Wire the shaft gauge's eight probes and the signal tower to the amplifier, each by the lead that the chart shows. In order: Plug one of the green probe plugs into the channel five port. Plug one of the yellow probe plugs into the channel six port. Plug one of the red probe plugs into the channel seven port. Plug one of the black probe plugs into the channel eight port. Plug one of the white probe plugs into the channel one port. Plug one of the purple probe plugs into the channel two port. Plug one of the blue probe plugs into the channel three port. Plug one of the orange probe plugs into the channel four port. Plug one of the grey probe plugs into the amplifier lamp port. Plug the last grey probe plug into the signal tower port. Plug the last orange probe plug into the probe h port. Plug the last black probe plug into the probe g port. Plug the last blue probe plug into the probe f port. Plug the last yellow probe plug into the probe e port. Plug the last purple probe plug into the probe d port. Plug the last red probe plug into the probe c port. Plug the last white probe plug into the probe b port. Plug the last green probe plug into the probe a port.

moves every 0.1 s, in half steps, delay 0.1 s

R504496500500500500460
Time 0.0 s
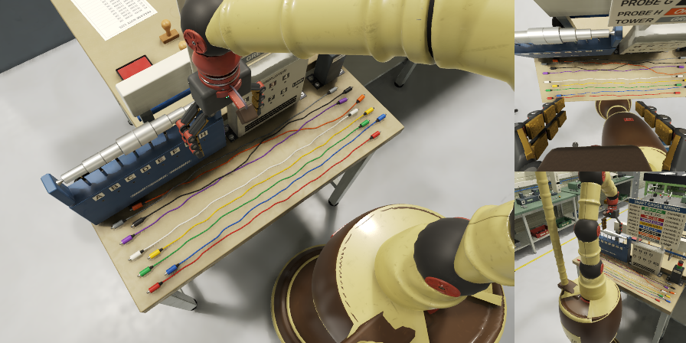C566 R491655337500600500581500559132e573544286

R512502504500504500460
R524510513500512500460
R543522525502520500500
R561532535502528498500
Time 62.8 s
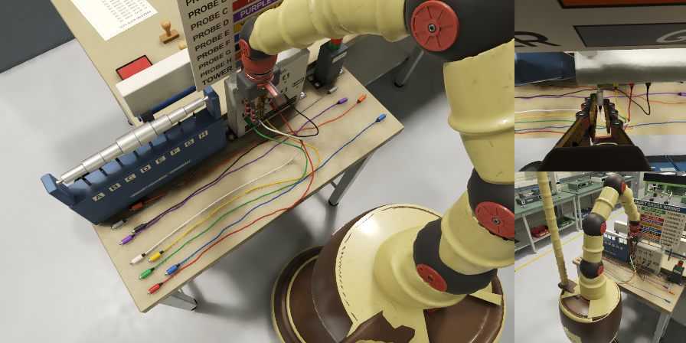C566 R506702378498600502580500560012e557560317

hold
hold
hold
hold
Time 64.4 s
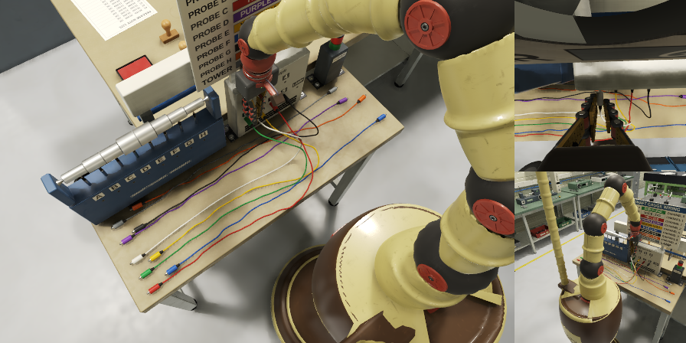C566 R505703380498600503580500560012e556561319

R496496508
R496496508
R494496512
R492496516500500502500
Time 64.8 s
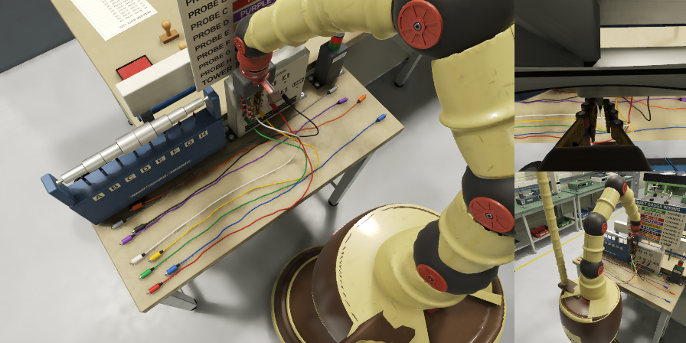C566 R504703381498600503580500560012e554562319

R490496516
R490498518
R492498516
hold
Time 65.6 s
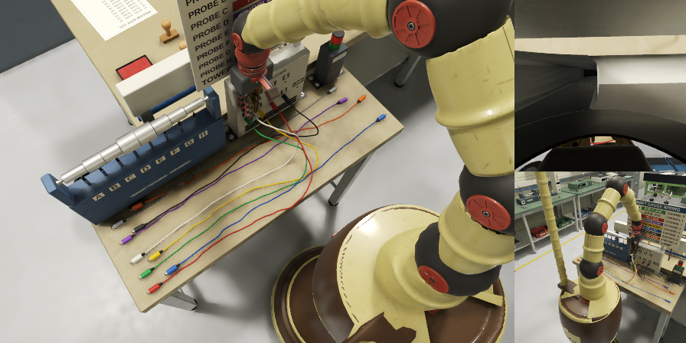C566 R503703383498600502580500560012e553563322

hold
hold
R504496496500500500515
R504496496500500500507
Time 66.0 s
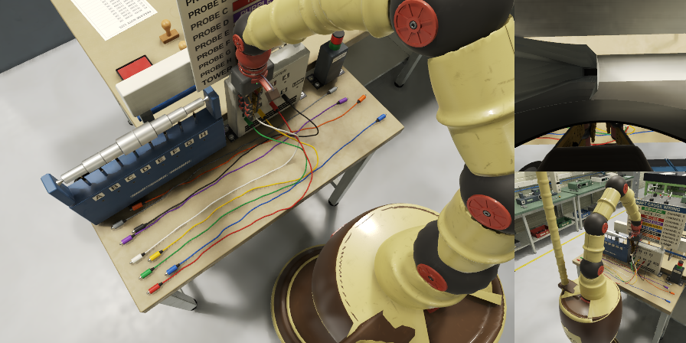C566 R503703383498600503580500560012e554563320

hold
hold
hold
R504498500
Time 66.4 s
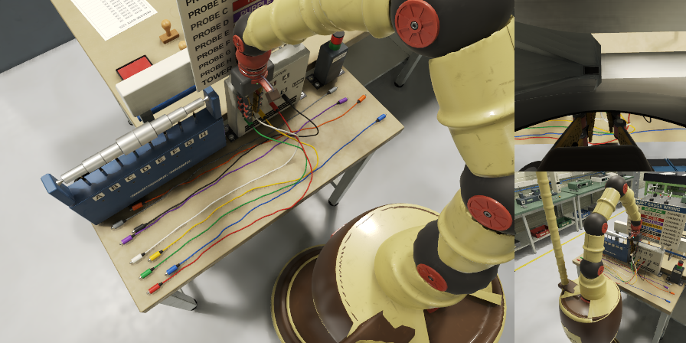C566 R503703382498600503580500560019e554562320

R504494500
R506482498
R512470496500502500500
R528458493500508500500
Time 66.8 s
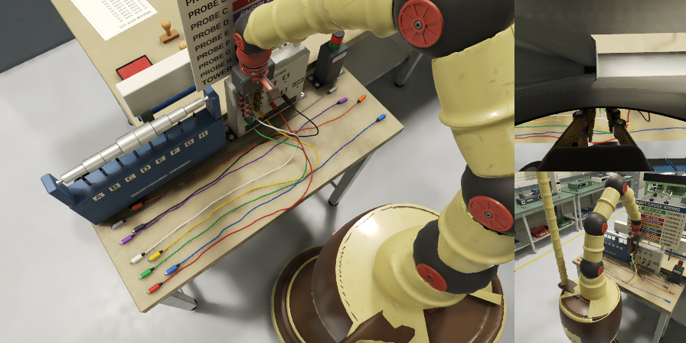C566 R504701382498600503580500560019e555562319

R544456493500514500500
R560468497500526502500
R570484506500534500500
R574498514500538500500
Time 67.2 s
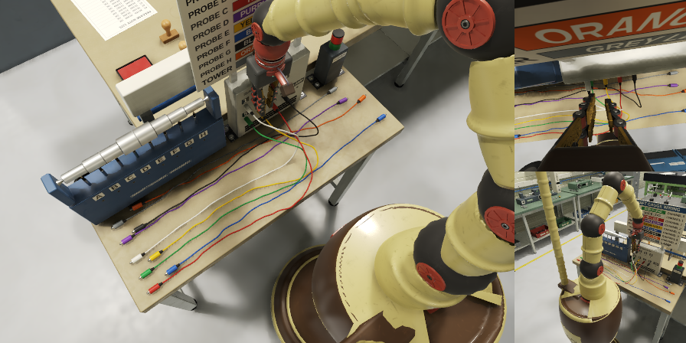C566 R514694381497600504588501548019e562557314

R572508520500540500500
R571514526500540498500
R567514530500538498500
R565516531502538500500
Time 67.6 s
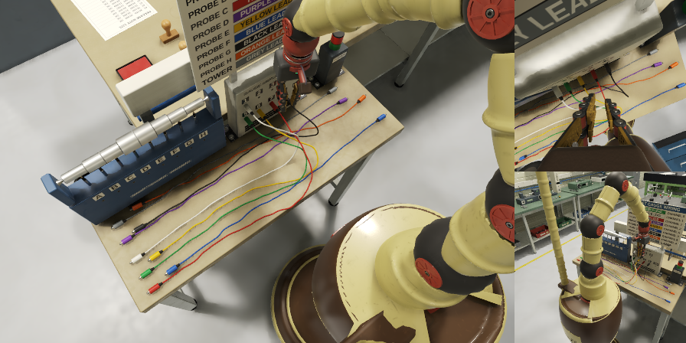C566 R529696386498600504598501520019e568556315

R565520533502538500500
R563522535502538498500
R561522537500538498500
R559524539502538498500
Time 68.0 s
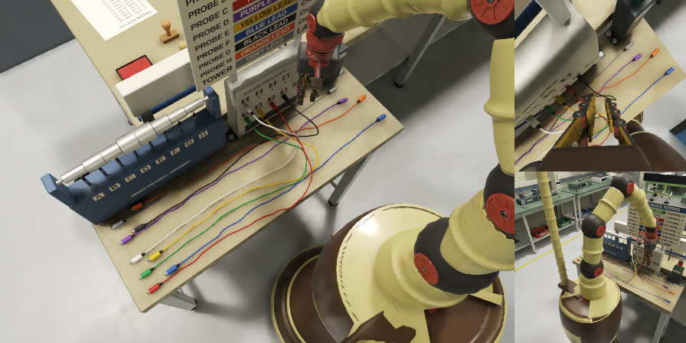C566 R543701394500600505600501490019e572558321

R557526539502538498500
R557526537502538498500
R555526537502540500500
R555528537502540500500
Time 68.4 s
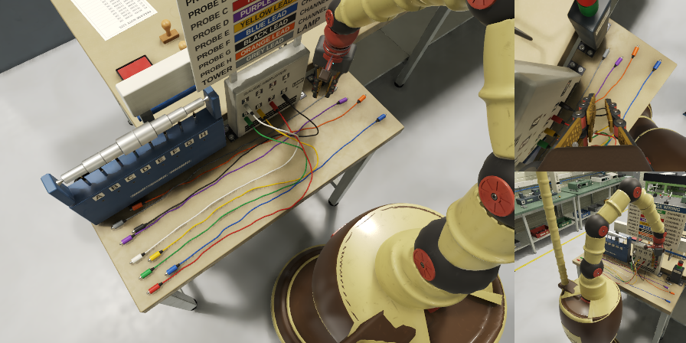C566 R555707403501600505592501462019e575562329

R553530539502538498500
R551534537502538498500
R549540535502538498500
R543546531502538498500
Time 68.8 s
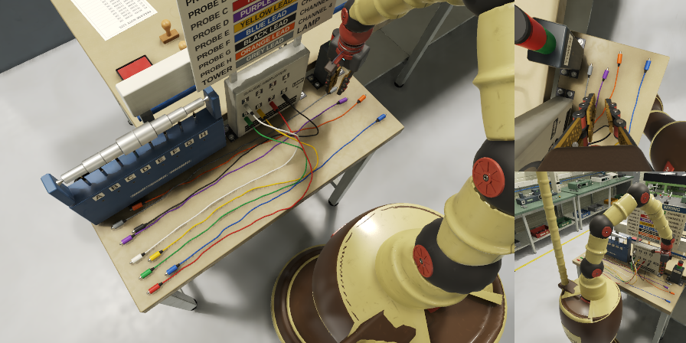C566 R567715412503600504577501436019e579568338

R537548527502538498500
R526546519502536498500
R516540510502532500500
R506530502502522500500
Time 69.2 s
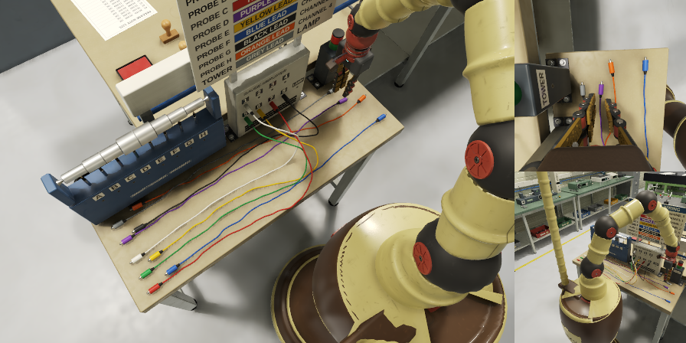C566 R575726417504600503556500417019e581576347

R502518498502512498500
R500506498
hold
hold
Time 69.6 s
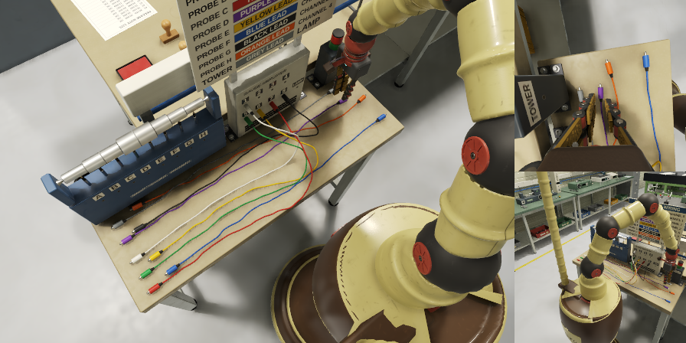C566 R575730418505600504549500413019e581579350

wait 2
R498496496
hold
R498496496
hold
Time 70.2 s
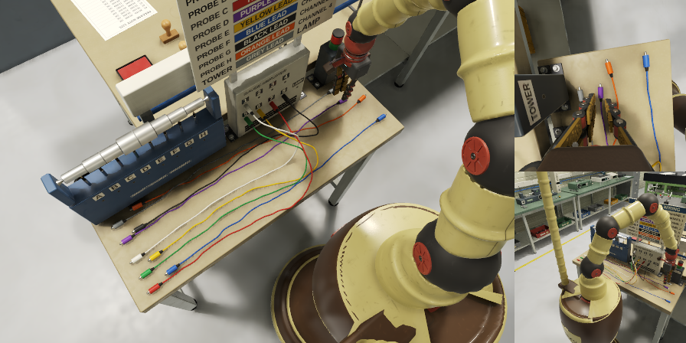C566 R575730418505600504549501413019e581579350

hold
R500508496
R502522496500502502500
R502532496
R502534498
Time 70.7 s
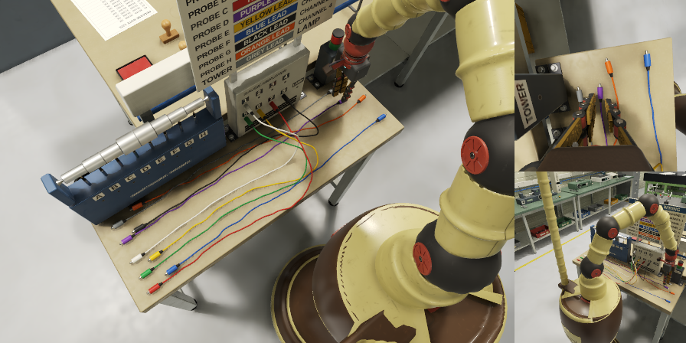C566 R575733417505600503549501413019e581581351

R502528498
R502520498
R500512498
R500508498
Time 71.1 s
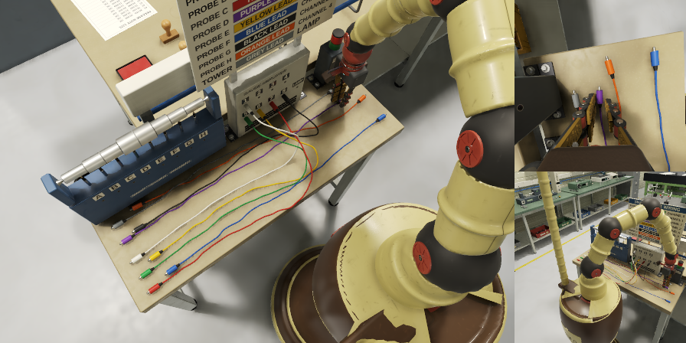C566 R576740418505600503548501413019e581585354

hold
hold
R500498496500500500481
hold
hold
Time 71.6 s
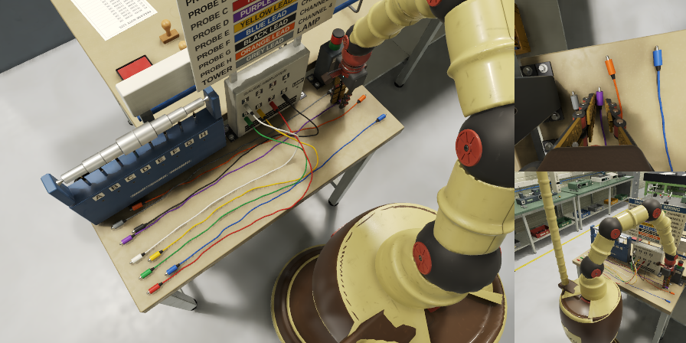C566 R576742418504600503548501413019e581586355

hold
hold
R500496498
hold
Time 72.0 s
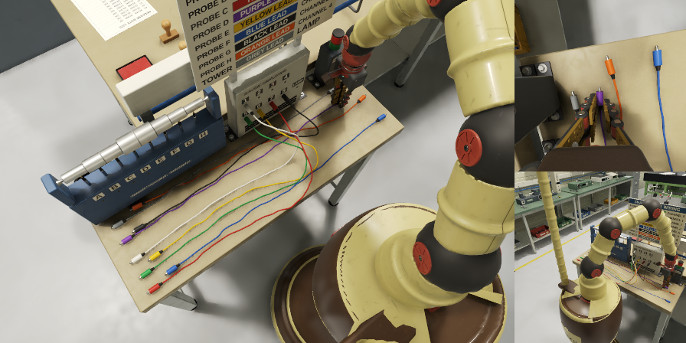C566 R576742417505600503548501413013e581587355

hold
hold
hold
hold
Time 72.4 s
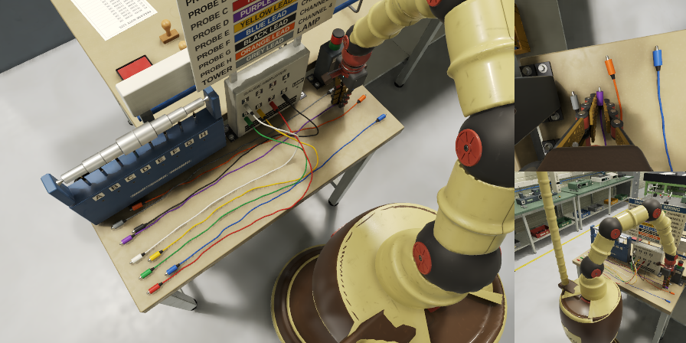C566 R576742418505600503548501413012e581587355

hold
R498484498
R498472496500496500500
R496456494500486500500
R492444492500478500500
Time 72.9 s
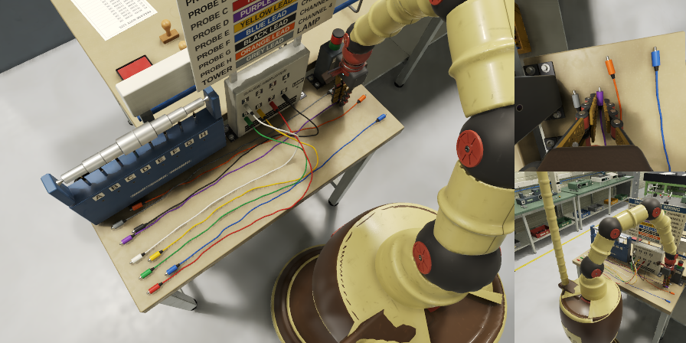C566 R575739417504600503550501413012e581585354

R490436488500470500500
R488436484500466500500
R484434484500464500500
R480436482498464500500
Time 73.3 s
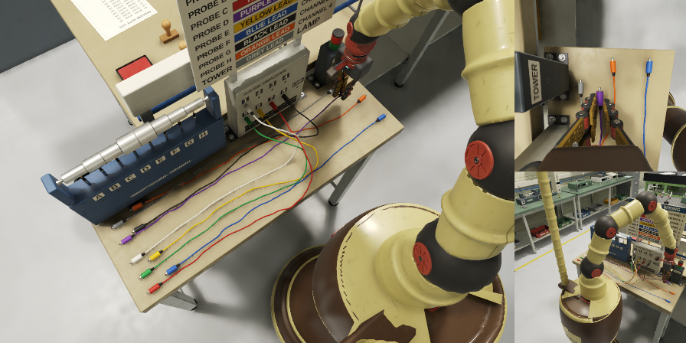C566 R574727415504600505567501426012e581576346

R478438478498464500500
R479438476500464500500
R477440473500464500500
R473442471498464500500
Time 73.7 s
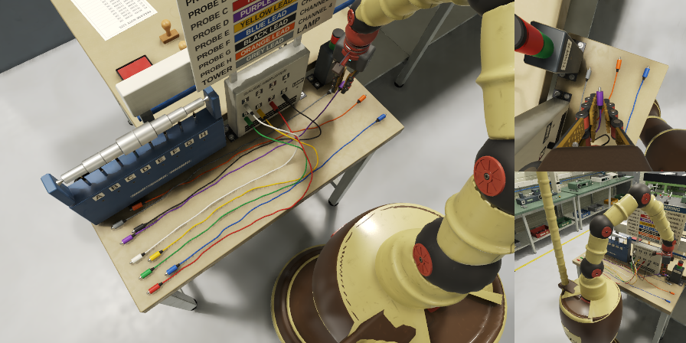C566 R569713411502600506585501447012e580567337

R469446469498464500500
R467450469500464500500
R465454465500464500500
R461458463498464500500
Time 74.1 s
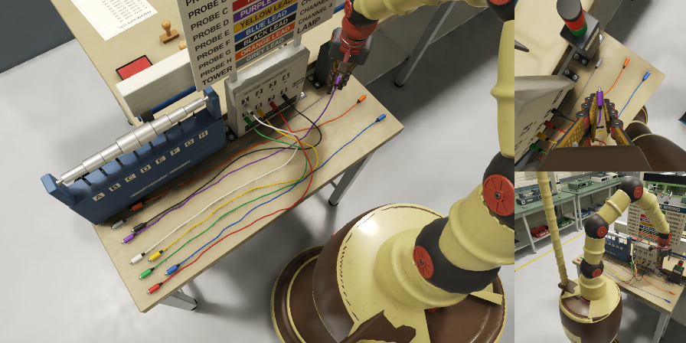C566 R562702405501600507596501472012e579560327

R457464461498464500500
R453470459498464500500
R451478459500464502500
R449484461500464502500
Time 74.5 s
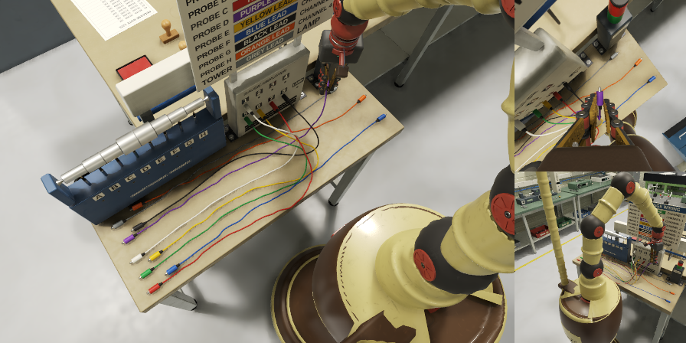C566 R553694397500600506600500500012e577555318

R447492463500464502500
R445496465498464500500
R445500467498464500500
R443504469500464502500
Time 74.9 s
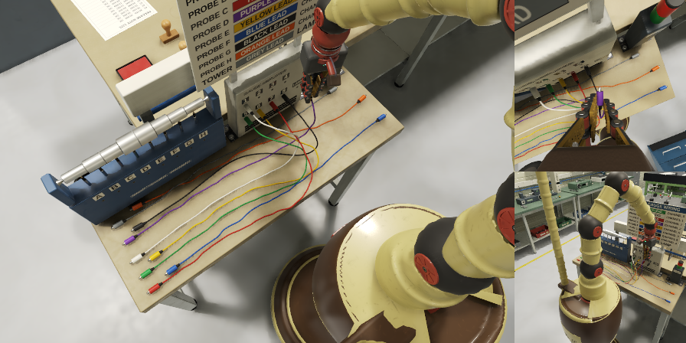C566 R541693389498600506596500527012e574554313

R443508473500464502500
R440512479500466502500
R440518487498472502500
R444522495498480502500
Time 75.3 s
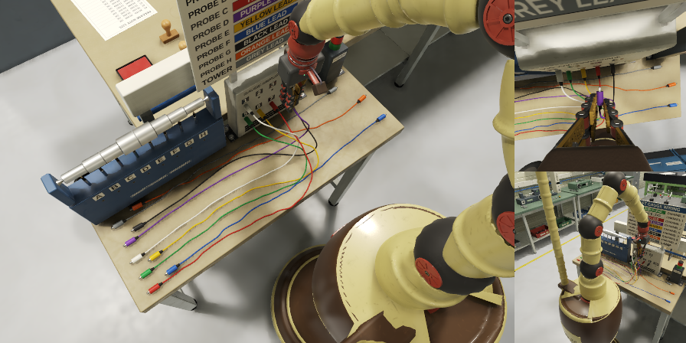C566 R528695383497600506585500552012e569555313

R454524503500490502500
R468524507
R482518508
R490512508
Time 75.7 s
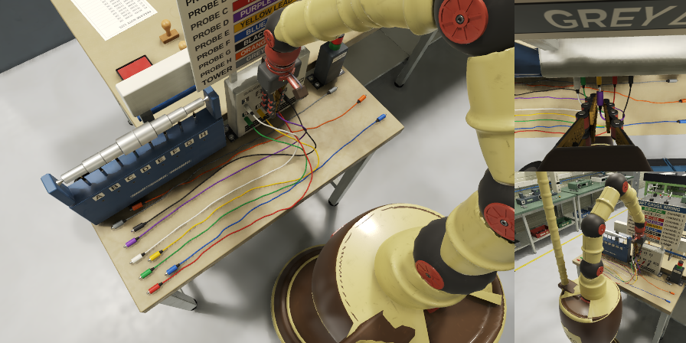C566 R517701383496600505580500560012e562559317

hold
hold
hold
hold
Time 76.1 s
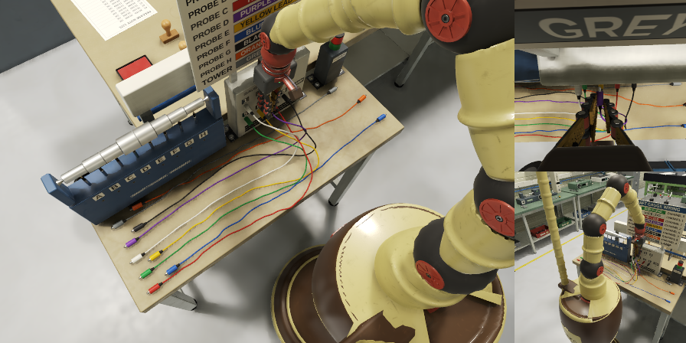C566 R515703384496600505580501560012e561560319

hold
hold
R504498502
hold
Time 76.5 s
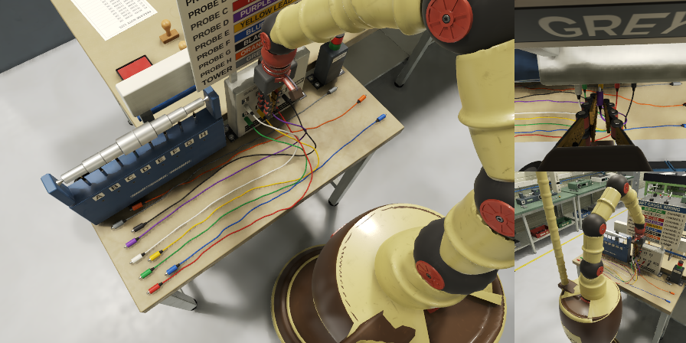C566 R515703384496600505580501560012e561560319

hold
R504496500
hold
hold
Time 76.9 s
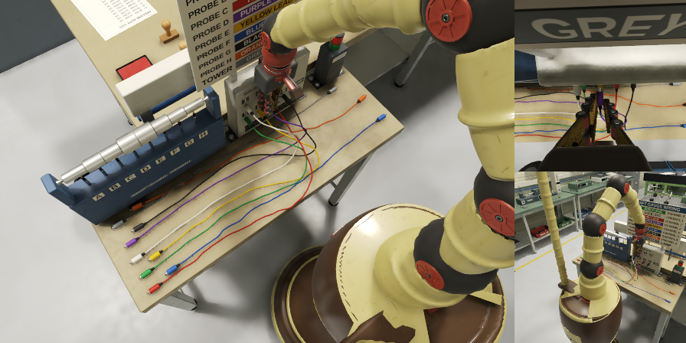C566 R516703385496600505580501560012e561560319

R498498504
R496498508500498498500
R496498510
R494498510
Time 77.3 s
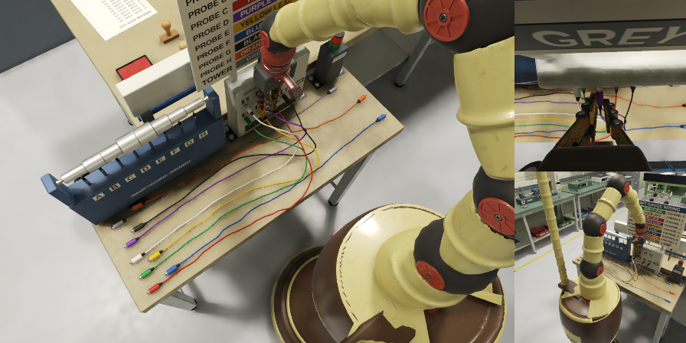C566 R515703386496600505580500560012e560561320

R494496508
R496496508
R494496512
R492496516
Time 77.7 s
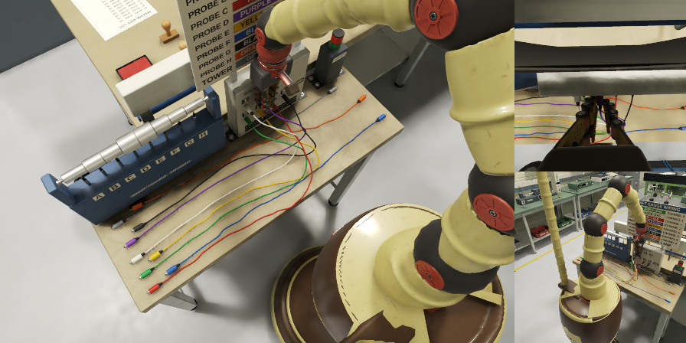C566 R513703388497600504580500560012e559562322

R490496518
R490496518
R492496514
hold
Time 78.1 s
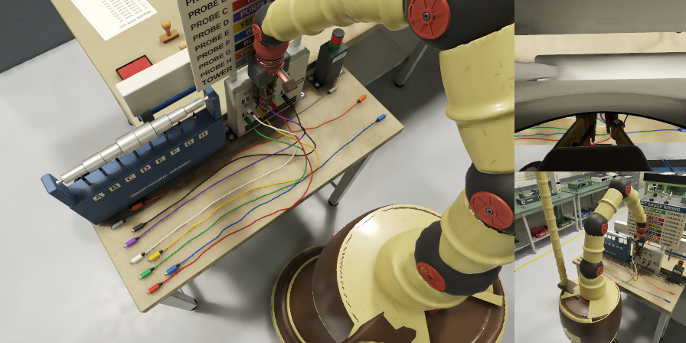C566 R512703389498600504580500560012e558563324

R498496508
R500496502
R504496498
R506496496
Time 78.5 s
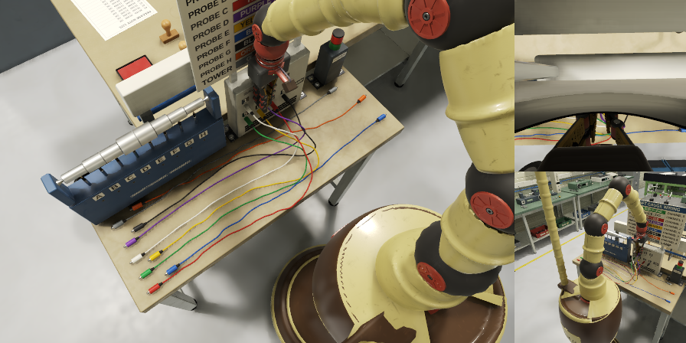C566 R512703389497600504580500560012e558563323

hold
hold
R506496496500500500514
R506496496500500500507
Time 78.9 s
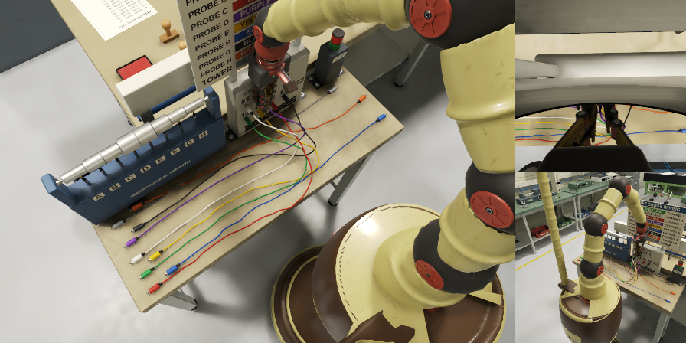C566 R512703389497600505580500561012e559562322

hold
hold
hold
hold
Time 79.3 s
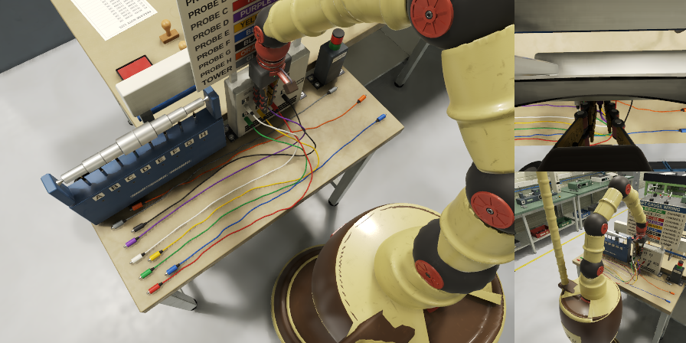C566 R513703389497600505580500561018e559562322

R502490498
R506476498
R520462494500504500500
R542454489500512502500
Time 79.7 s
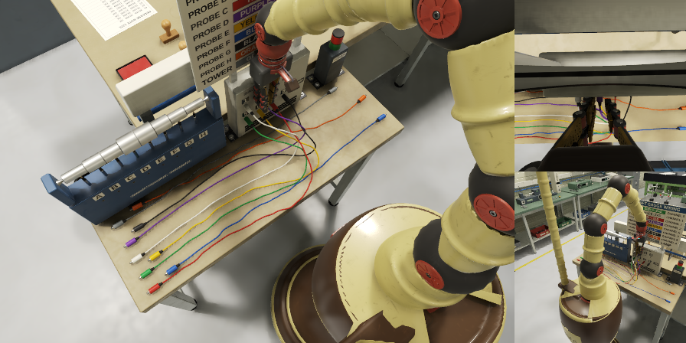C566 R514700388497600505580500560019e560561321

R564462487500520502500
R582480490500530500500
R588498494500536498500
R588510498500540498500
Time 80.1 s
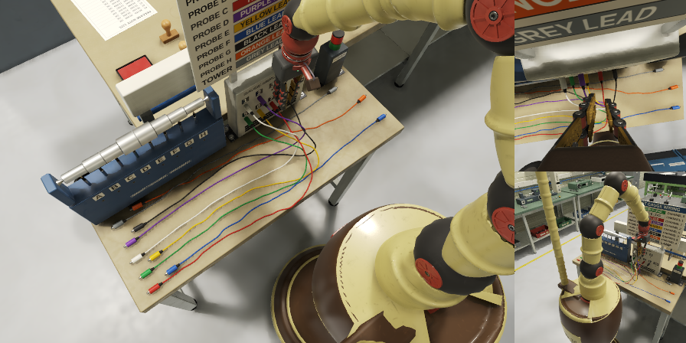C566 R528694386497600506589500545019e568556314

R588518500500540498500
R590520502500538500500
R590522504500538500500
R588524504500540498500
